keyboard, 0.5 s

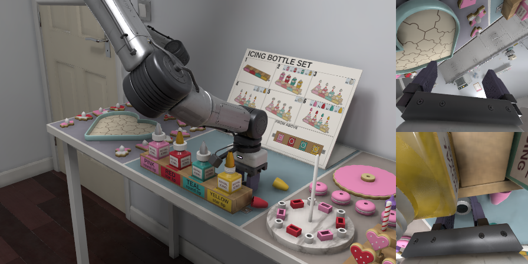R 125 555 1003, 0 100 0, -71 0 70, 35. L -164 430 1389, -53 64 -56, 14 -59 -80, 94. Base. Camera 570, 0 38 93, 100 0 0

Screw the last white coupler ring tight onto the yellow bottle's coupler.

R> r34 q14 x9
